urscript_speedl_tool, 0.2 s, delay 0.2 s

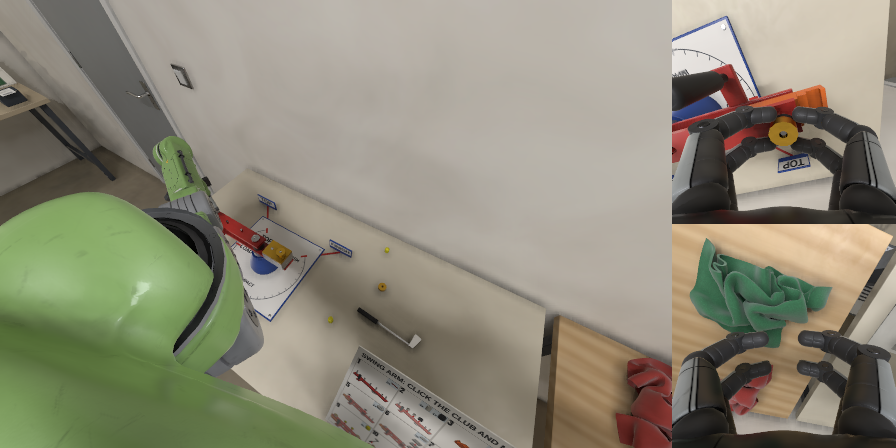R 653 652 -235, 0 100 0, -98 0 21, 28, tips 18 -22 130, 18 22 130, -18 22 130, -18 -22 130. L -461 684 584, 0 100 0, -64 0 77, 14, tips 19 15 131, 18 -15 131, -18 -15 131, -18 15 131. Base. Camera 848, 0 79 61, 100 0 0

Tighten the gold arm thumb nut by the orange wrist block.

speedl(in_tool([0.000, 0.000, 0.000, 0.00, 0.00, 0.00]), a=5) # right
rq_move(198) # right
set_thumb([0.000, 0.000, 0.000]) # right
set_index([0.000, 0.000, 0.000]) # right
set_middle([0.000, 0.000, 0.000]) # right
set_ring([0.000, 0.000, 0.000]) # right
speedl(in_tool([0.002, -0.001, -0.001, 0.01, 0.04, -1.99]), a=5) # left
rq_move(227) # left
set_thumb([0.000, 0.000, 0.000]) # left
set_index([0.000, 0.000, 0.000]) # left
set_middle([0.000, 0.000, 0.000]) # left
set_ring([0.000, 0.000, 0.000]) # left
set_base([0.000, 0.000, 0.00])
